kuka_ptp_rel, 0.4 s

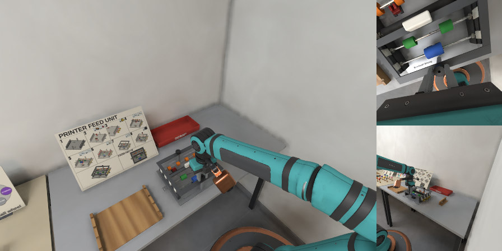R joints 9 -21 127 0 73 -165, 427 -61 96, 0 0 -100, -41 -91 0, 26. Camera 143 375 793, 51 -61 -61, -78 -63 -1

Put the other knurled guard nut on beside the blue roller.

PTP_REL {A1 -0.06, A2 0.08, A3 0.21, A4 0.05, A5 -0.27, A6 5.80}
GRIP(15.1)
